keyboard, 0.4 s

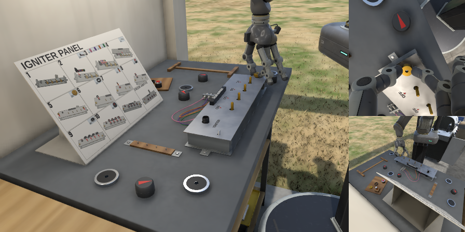R 286 357 1014, 0 100 0, 48 0 -88, 16, tips 0 -21 175, 30 104 173, 0 19 177, -30 95 176. Base. Camera 428, -3 46 89, 100 8 0

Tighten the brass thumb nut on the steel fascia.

> a1 f1 e2 x15
